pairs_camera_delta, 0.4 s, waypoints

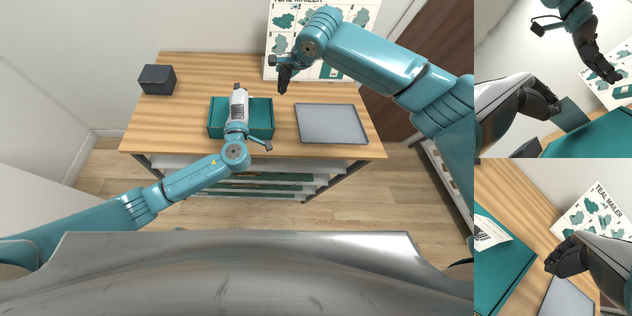R 151 -230 561, 0 56 83, 2 -83 56, 0, tips 15 41 124, 22 51 126, 4 50 125. L 17 -193 528, 7 -51 85, 10 86 51, 0, tips 15 -42 124, 21 -52 125, 4 -54 124. Base. Head 0 62. Camera 525, 0 -47 -88

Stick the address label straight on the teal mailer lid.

R: position x=+0 y=+0 z=+0 rotation rx=+0.5 ry=+0.0 rz=+0.0 thumb thumb_x=+1 thumb_y=+4 thumb_z=-1 index index_x=-1 index_y=-2 index_z=-1 middle middle_x=+0 middle_y=-1 middle_z=+0 | L: position x=-1 y=+26 z=+18 rotation rx=-0.1 ry=+0.1 rz=+0.0 grip=+1 thumb thumb_x=+1 thumb_y=-10 thumb_z=-4 index index_x=-1 index_y=+8 index_z=-3 middle middle_x=-1 middle_y=+2 middle_z=-1 | base forward=+0 left=+0 turn_left=+0.0
